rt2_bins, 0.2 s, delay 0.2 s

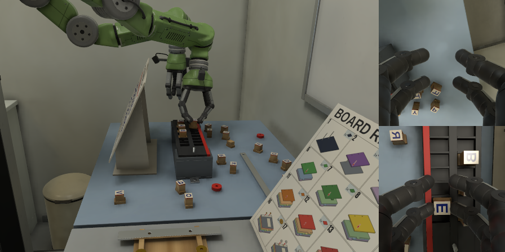R 528 32 107, -10 -37 -93, -99 0 10, 15, tips 18 -15 147, 18 16 146, -18 16 147, -18 -16 147. L 488 243 129, 0 0 -100, 33 94 0, 28, tips 18 22 147, 18 -22 147, -18 -22 146, -18 22 147. Base. Camera 405 -883 434, 11 93 -36, 99 -11 2

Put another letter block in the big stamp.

0 130 128 127 129 127 128 225 128 128 128 128 128 128 128 128 128 128 128 128 128 128 128 128 128 128 198 128 128 128 128 128 128 128 128 128 128 128 128 128 128 128
